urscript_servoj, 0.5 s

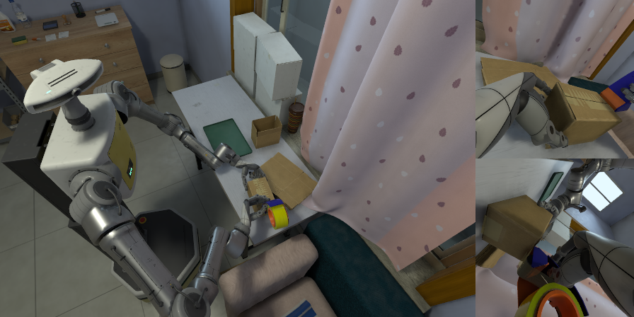R joints 46 63 -87 115 89 39 -118, 633 -165 914, 97 23 4, -23 97 7, 0, tips 18 46 133, 26 62 137, 7 57 134, -11 52 129. L joints 22 28 -53 92 1 -18 108, 627 -10 808, 11 -88 -47, -99 -12 0, 57, tips 11 -2 134, 18 -101 136, 7 -48 68, -11 -47 60. Torso joints 747. Base. Camera 414 -650 1881, 11 60 -79, 98 -19 0
servoj([0.7983, 1.1027, -1.5217, 2.0044, 1.5543, 0.6742, -2.0514]) # right
rq_move(255) # right
set_thumb([0.018, 0.046, 0.133]) # right
set_index([0.026, 0.062, 0.137]) # right
set_middle([0.007, 0.057, 0.134]) # right
set_ring([-0.011, 0.052, 0.129]) # right
servoj([0.3825, 0.4831, -0.9255, 1.6099, 0.0209, -0.3144, 1.8773]) # left
rq_move(115) # left
set_thumb([0.011, -0.002, 0.134]) # left
set_index([0.018, -0.101, 0.136]) # left
set_middle([0.007, -0.048, 0.068]) # left
set_ring([-0.011, -0.047, 0.060]) # left
set_torso([0.747])
set_base([0.000, 0.000, 0.0000])

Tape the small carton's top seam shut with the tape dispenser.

servoj([0.9300, 1.1106, -1.5772, 2.0505, 1.9922, 0.4977, -2.5950]) # right
set_thumb([0.023, 0.079, 0.114]) # right
set_index([0.020, 0.033, 0.124]) # right
set_middle([0.006, 0.048, 0.129]) # right
set_ring([-0.011, 0.051, 0.129]) # right
servoj([0.3853, 0.4852, -0.9279, 1.6075, 0.0240, -0.3113, 1.8769]) # left
rq_move(152) # left
set_thumb([0.011, -0.046, 0.128]) # left
set_index([0.020, -0.055, 0.130]) # left
set_ring([-0.012, -0.047, 0.060]) # left
set_base([0.000, 0.000, -0.0004])
